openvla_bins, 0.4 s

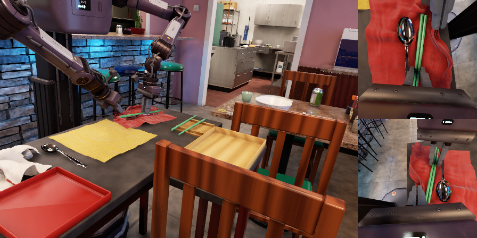R -257 -39 1115, 31 50 81, 85 23 -47, 2. L -151 -36 1170, -19 95 23, -66 -30 69, 15. Base. Camera 379, 8 -94 -33

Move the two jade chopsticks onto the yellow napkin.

128 128 128 128 128 128 8 137 124 135 128 128 128 27 128 128 128
